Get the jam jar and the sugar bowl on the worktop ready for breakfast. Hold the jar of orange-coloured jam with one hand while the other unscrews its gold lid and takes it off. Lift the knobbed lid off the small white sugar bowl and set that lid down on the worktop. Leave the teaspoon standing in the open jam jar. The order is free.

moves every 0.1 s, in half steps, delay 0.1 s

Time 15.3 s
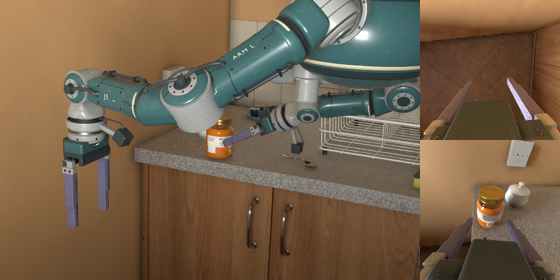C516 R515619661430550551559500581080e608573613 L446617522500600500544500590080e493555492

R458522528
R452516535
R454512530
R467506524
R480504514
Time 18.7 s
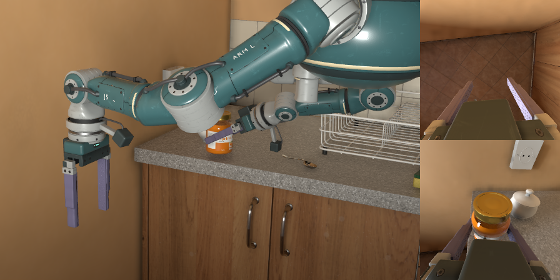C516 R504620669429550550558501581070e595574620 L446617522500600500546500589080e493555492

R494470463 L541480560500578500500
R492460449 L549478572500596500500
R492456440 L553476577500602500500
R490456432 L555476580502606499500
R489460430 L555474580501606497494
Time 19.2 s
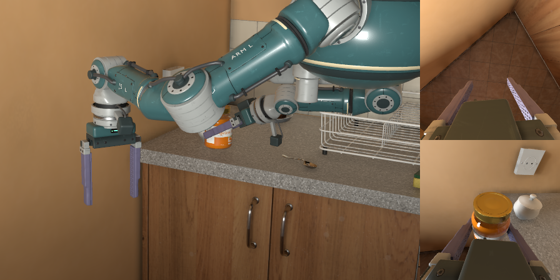C516 R502613659430550550558501581070e598575615 L456613536499600500590501544080e492555494

R487470429 L557476579499606498500
R488484426e492514455 L555474580500606500500
R489500424e492516449 L556476578500606500500
R488510422e491514442 L554474578502606499500
R488518422e490512436 L554474578502606499500
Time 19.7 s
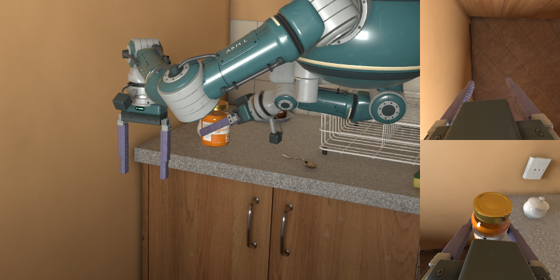C516 R500608644430550550558500581070e598579605 L468607553500600500595500467074e490554504

R487522420e489506434 L554474578500604500500
R489524419e489504434 L556476578500606500500
R489522419e490500436 L557476579500606500500
R490522421e489498439 L555476580501606497500
R489522419e487496440 L555474580502606499500
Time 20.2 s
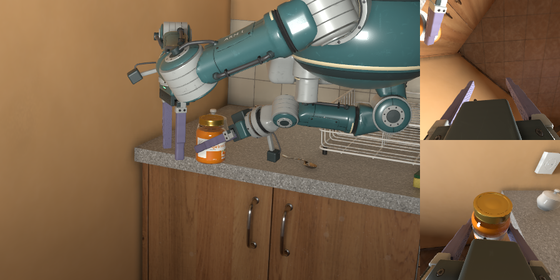C516 R498613623429550551558500581070e595581589 L482601574500600500527500404074e490549519

R489522419e486494442 L554474578502606499500
R490522421e484492448 L553478577500608500500
R490520432 L546488567500602500500
R491516442 L535498552502594499500
R493510457 L521506530502572499500
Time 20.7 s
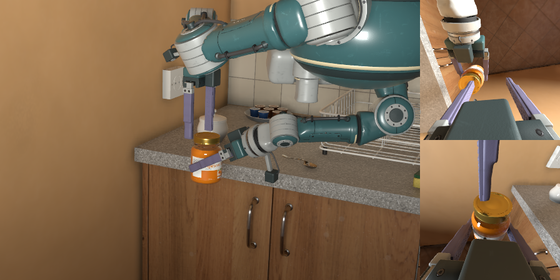C516 R495619605429550550558501581070e592579576 L495596592500600499444499417074e496541537

R495506471e491500495 L509510515502550499500
R499502487e495502504 L503508505502526499500
hold
hold
hold
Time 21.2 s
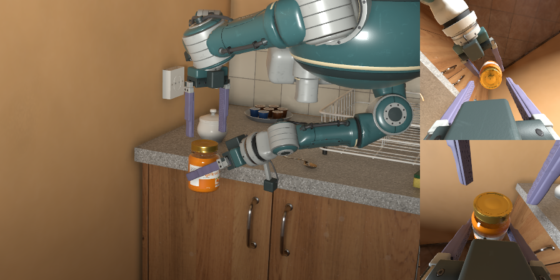C516 R494621598429550550558501581070e591579574 L498597596500600500417500444074e498540541

L498510501501500502500
R500498500 L497520499
L497534499
L497538499
L500534500
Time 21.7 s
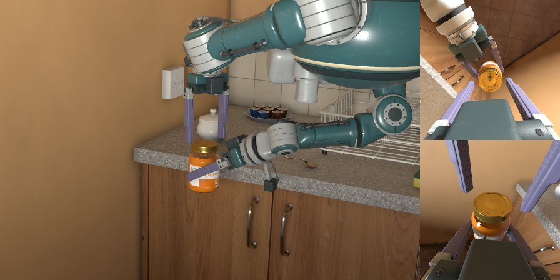C516 R494621598429550550558501581070e591579574 L497602596500600500417500444074e499541540

L500522500
hold
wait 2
L498500501500500500475
hold
hold
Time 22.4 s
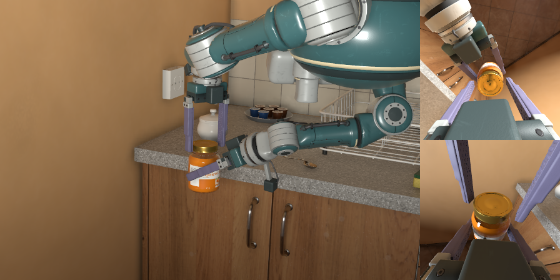C516 R494621598429550550558501581070e591579574 L497606596500600500417500444074e500544540

hold
L500500500
hold
hold
hold
hold
